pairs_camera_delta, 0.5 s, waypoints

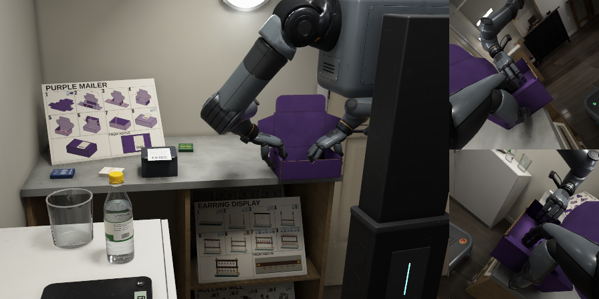R 360 61 1655, -4 94 33, -98 3 -22, 79, tips 16 -2 124, 28 94 125, 6 94 124, -17 94 121. L 177 56 1616, 21 91 37, -96 26 -11, 4, tips 16 -39 122, 25 -58 124, 6 -60 123, -14 -61 120. Base. Camera 1457, 2 -95 -33

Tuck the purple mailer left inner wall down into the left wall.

R: position x=+1 y=+9 z=+3 rotation rx=-0.3 ry=+0.8 rz=-1.9 grip=-13 thumb thumb_x=+1 thumb_y=+11 thumb_z=+1 index index_x=+0 index_y=-7 index_z=+1 middle middle_x=+0 middle_y=-4 middle_z=+1 ring ring_x=+1 ring_y=-6 ring_z=+0 | L: position x=+2 y=+11 z=+6 rotation rx=-3.3 ry=-4.6 rz=+13.2 grip=-4 thumb thumb_x=+4 thumb_y=-26 thumb_z=-12 index index_x=-1 index_y=+17 index_z=-7 middle middle_x=+0 middle_y=+7 middle_z=-3 ring ring_x=+0 ring_y=+3 ring_z=-1
